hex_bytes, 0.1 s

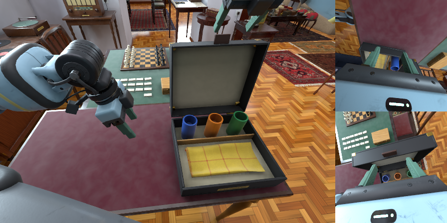R 177 118 434, -4 83 55, 100 0 8, 80. L -107 336 270, 28 96 4, -10 -1 99, 60. Base. Head 15 46. Camera 1328, 0 72 69, 100 0 0

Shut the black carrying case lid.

80D7FB7FB7FB7FE7F245C80080080080080080074B800800800800800
